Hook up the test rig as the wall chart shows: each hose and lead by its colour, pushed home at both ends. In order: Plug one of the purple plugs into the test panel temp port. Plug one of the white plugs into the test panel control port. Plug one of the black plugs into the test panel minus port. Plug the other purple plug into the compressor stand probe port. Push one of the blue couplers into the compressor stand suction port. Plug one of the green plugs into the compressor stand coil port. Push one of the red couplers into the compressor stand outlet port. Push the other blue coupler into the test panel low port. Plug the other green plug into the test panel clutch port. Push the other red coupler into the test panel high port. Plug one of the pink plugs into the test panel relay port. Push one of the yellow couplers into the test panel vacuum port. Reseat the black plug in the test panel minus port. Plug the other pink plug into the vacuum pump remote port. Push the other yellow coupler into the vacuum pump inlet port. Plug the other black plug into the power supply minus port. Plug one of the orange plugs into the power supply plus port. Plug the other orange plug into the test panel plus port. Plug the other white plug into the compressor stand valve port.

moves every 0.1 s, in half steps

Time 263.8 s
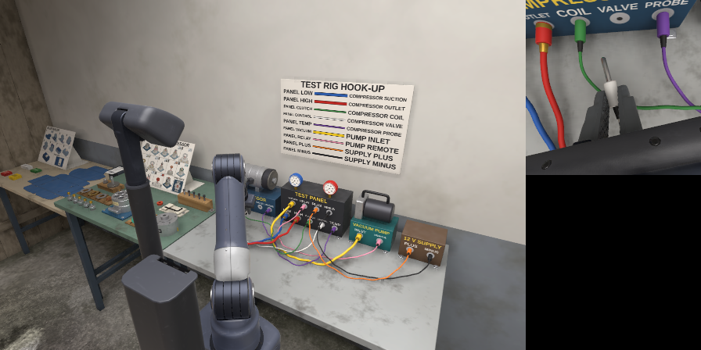C525 R479694571517587547594500466013e471597472

R533520533500536500500
R527518530500528500500
R521514525500518500500
R510506512500508500500
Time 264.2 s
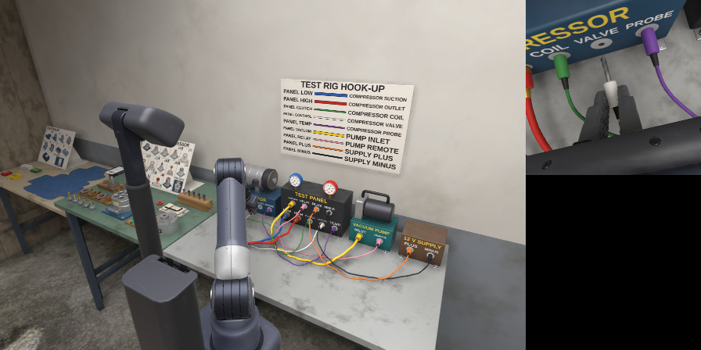C525 R484698578526587542585500448013e471603480

hold
R501496497502500499500
hold
hold
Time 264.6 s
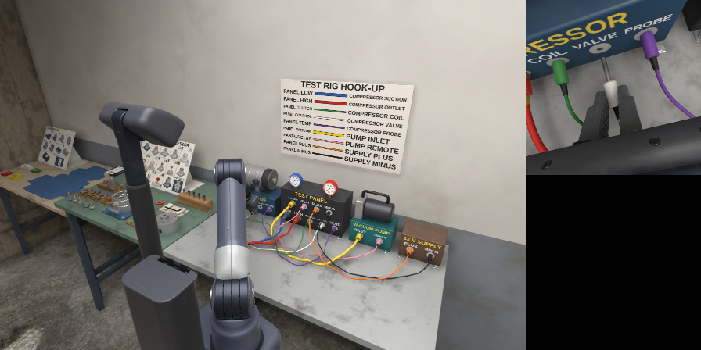C525 R485698578527587542585500447013e471604480

hold
R501498502
R503498505
R507498507501502502500
R507498507
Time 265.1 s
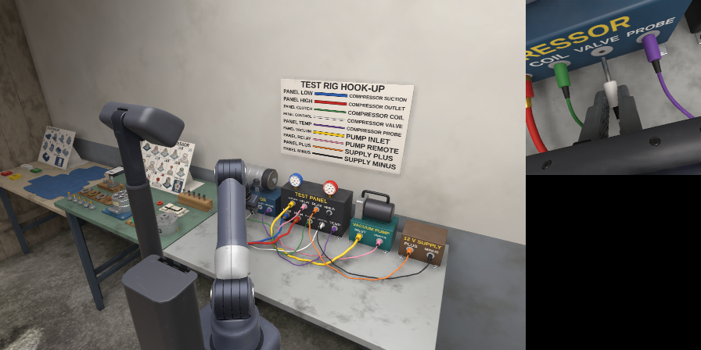C525 R485698580527587542584500446013e471604481

R506498506500500500500
R506498506
R507498507
R507498507
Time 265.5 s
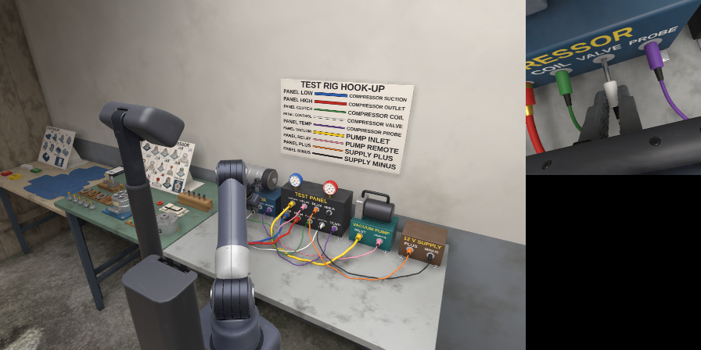C525 R487698581527587541584500446013e472606483

R507496507
R507498507
R507498507
R507498507
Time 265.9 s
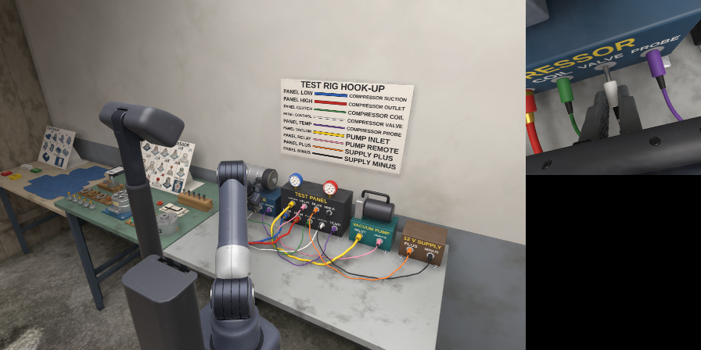C525 R488698583527587541584500446013e472607484

R508498509
R509498511
R508498509
R509498511
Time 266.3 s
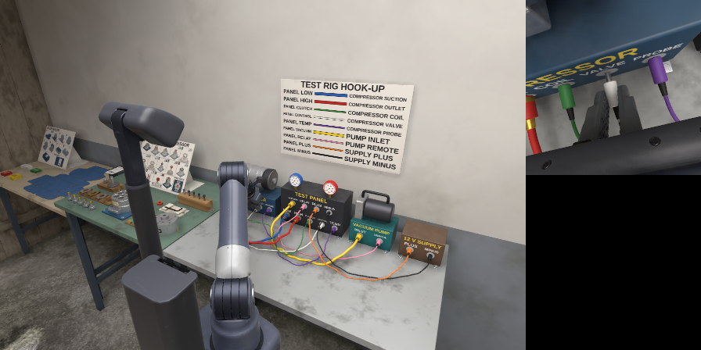C525 R489698585526587541584500446013e473608485

R509498513
R510498515
R512498519
R514498517
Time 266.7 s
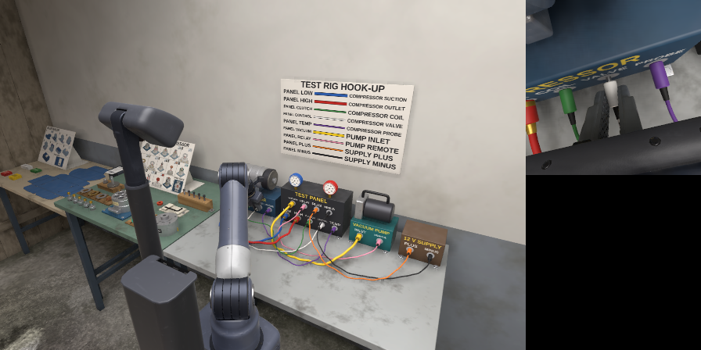C525 R489698586526588540584500446013e473609486

R511498514
hold
R505498504
R503498501
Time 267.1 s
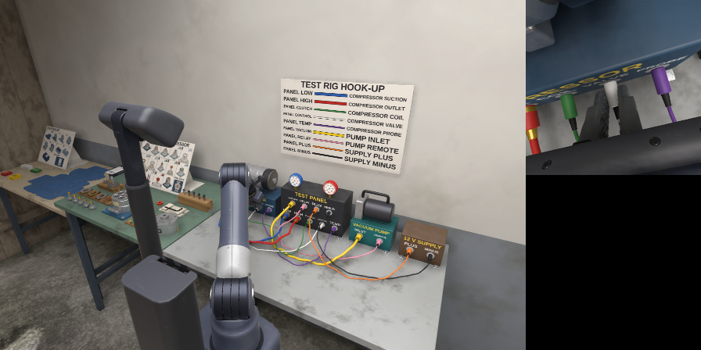C525 R490698587526587541584500446013e474610487

R501498497
hold
R501496497
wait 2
R501496497500500500516
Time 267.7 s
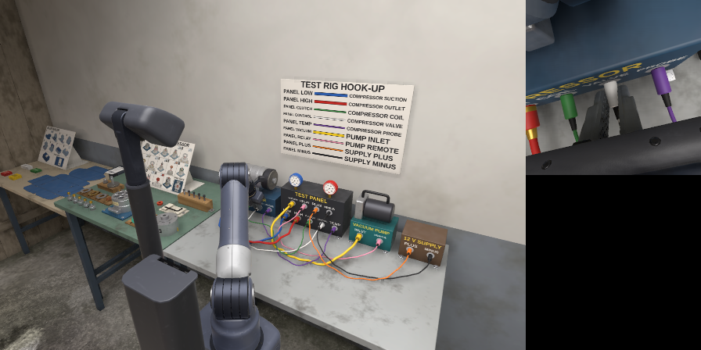C525 R490699587527587541584500446013e474609486

hold
hold
hold
R500494493
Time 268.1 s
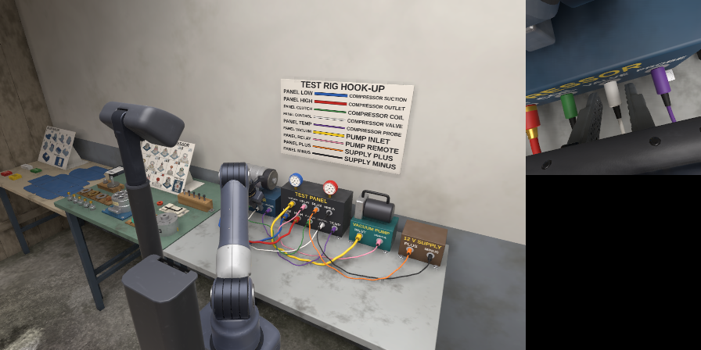C525 R490698587527587541584500446029e474609486

R499476479
R502456463500500500540
R517442441500500500540
R533440426500500500540
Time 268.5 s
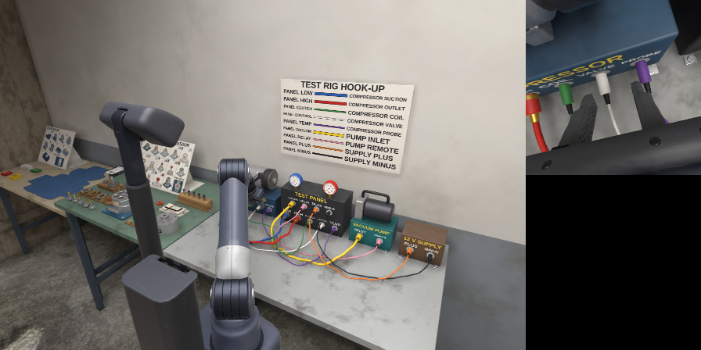C525 R490692582527587542584500446043e474602478

R547446418500500500540
R553454416500500500540
R560460416500500500540
R561466418500500500536
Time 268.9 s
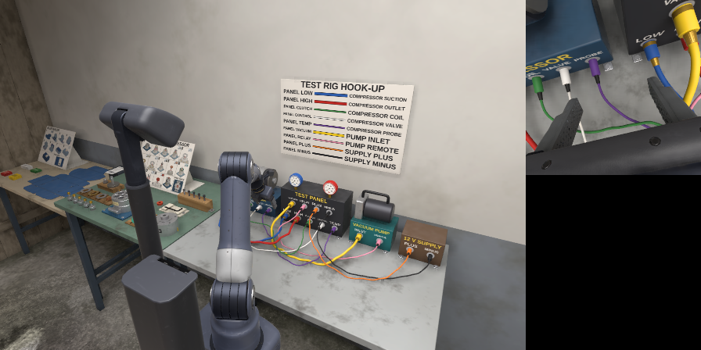C525 R502680562526587542585500447083e478591462

R566470417
R566472417
R568472418
R568474418
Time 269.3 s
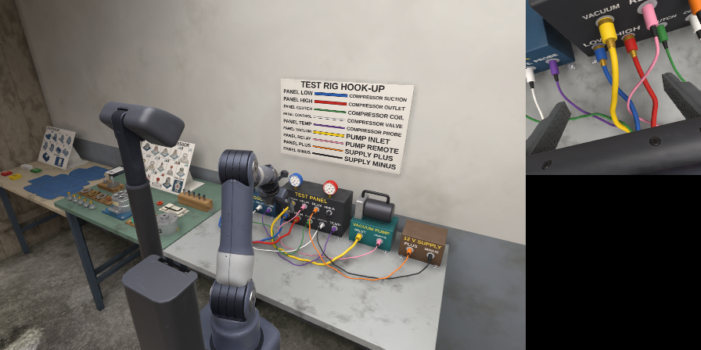C525 R514675547526587542585500447110e481584446

R570476420
R569478422
R571480421
R571482421
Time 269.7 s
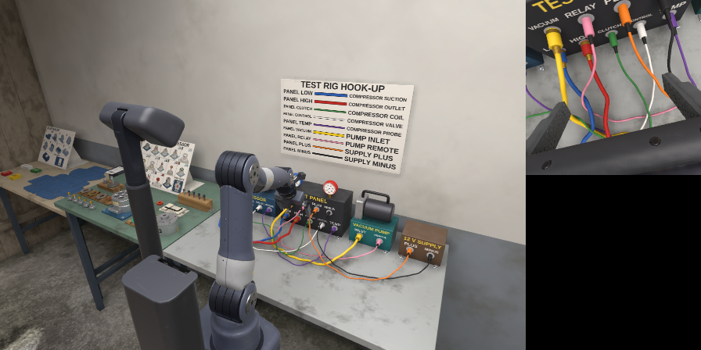C525 R531669528526587542585501447110e481582434

R572480420
R572480420
R572482423
R573484422499500498500
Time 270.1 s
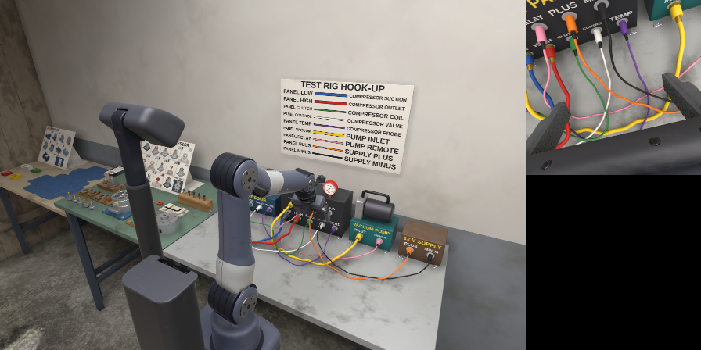C525 R547665510526587542585501447110e480581427

R572484423
R573484422
R573484425
R574484424
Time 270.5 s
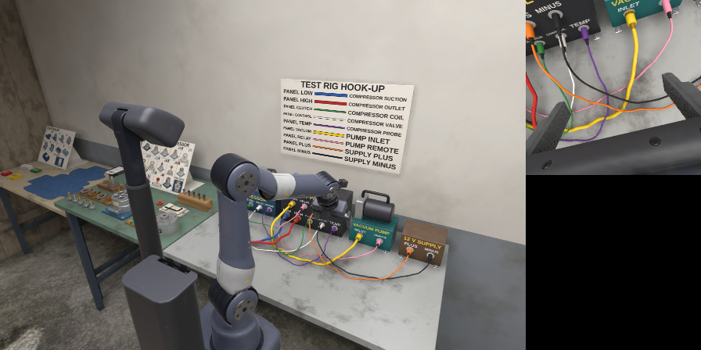C525 R562661494526587543585501447110e481581424

R573484422
R575484421
R574486424
R574486424
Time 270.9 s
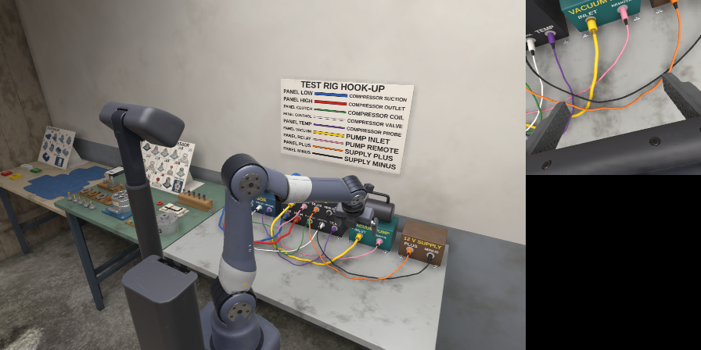C525 R578658476526587543585501447110e487581424

R571484426
R573482422
R573484422499500498500
R573484422
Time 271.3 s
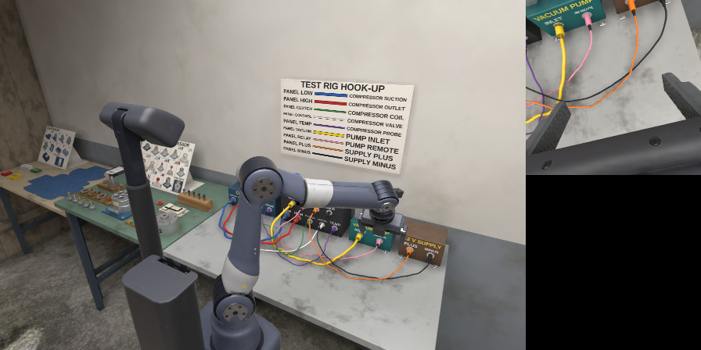C525 R594655459526587543585500447110e497583423

R570482424
R565482427
R551484443
R534488461
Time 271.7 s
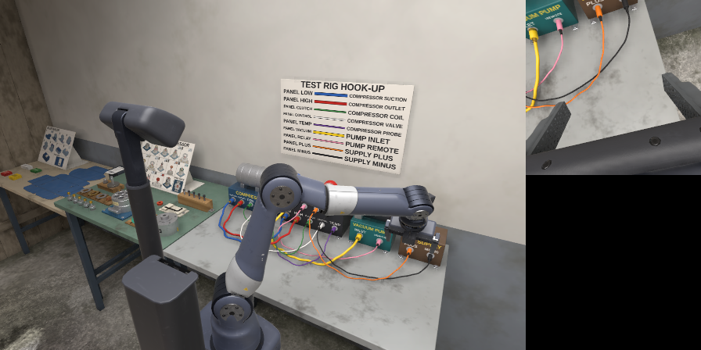C525 R607652446526587543585500447110e508587420

R516494480
hold
hold
hold
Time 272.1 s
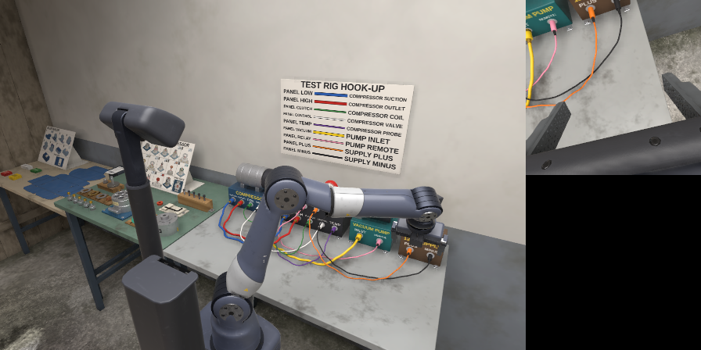C525 R610651442526587542585500447110e510588419

hold
R498498501
R498498504
hold
hold
